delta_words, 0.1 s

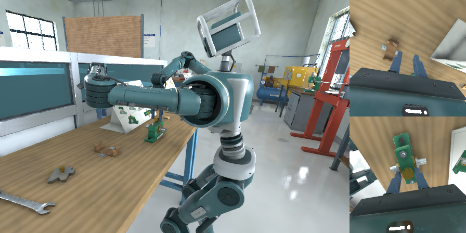R -82 297 879, -1 100 0, -92 -1 39, 37. L -335 260 761, 0 100 -2, 16 1 99, 30. Base. Camera 412, 2 31 95, 100 -6 0

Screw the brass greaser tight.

R right 0 ccw 28 L right 0 B500500500
